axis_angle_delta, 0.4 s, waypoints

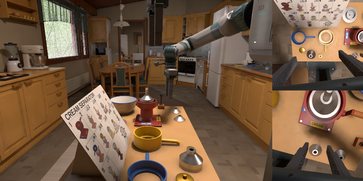R 416 -360 160, 1 0 -100, 0 -100 0, 56. L 565 -8 463, 0 0 -100, 0 -100 0, 128. Base. Camera 674 667 449, -6 -97 -24, -100 6 -1

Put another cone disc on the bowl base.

right position: -7.5 0.2 -7.5; rotation: 0.75 0.65 0.14 0.3
left position: 0.0 0.0 0.0; rotation: 0.47 -0.88 0.01 0.1
base: 0.0 0.0 0.0
